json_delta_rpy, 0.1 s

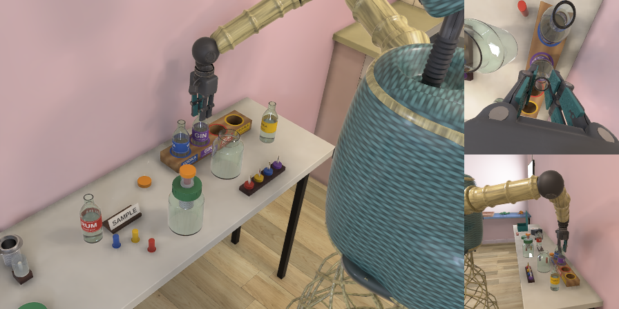R 735 -228 165, 1 0 -100, 98 -20 1, 25. Base. Camera -40 1032 1197, 35 -69 -63, -85 -51 8

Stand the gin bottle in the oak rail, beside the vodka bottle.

{"arm": {"position": {"x": 0.1, "y": -0.1, "z": 1.0}, "grip": 0.48}}
